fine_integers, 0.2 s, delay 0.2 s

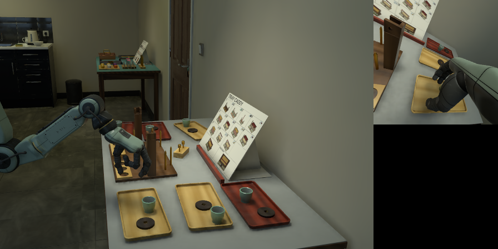R 518 -286 112, 0 2 -100, 74 -68 -1, 57, tips 20 18 149, 31 95 150, 8 94 150, -13 48 80. Base. Camera 19 -1316 648, 55 78 -31, 82 -57 2
51815,-28590,11181,-28628,-12593,-108,5748,1960,1783,14860,3078,9470,14986,781,9411,14987,-1349,4849,7997,0,0,0

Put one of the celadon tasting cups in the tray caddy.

52099,-38586,10185,-29380,-11061,21,5759,1971,1706,14874,3069,9466,14949,780,9429,14992,-1349,4851,7966,0,0,0
